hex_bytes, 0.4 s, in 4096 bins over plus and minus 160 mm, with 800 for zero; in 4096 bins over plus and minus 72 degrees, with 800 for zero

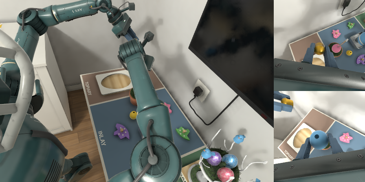R 64 397 521, 24 71 66, 94 0 -34, 46. L 35 379 675, 69 73 -4, -22 15 -96, 26. Base. Camera 689, 8 73 68, 99 -11 0

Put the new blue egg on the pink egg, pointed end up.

90682C98F80080680A9C9800800800800800800FED800800800
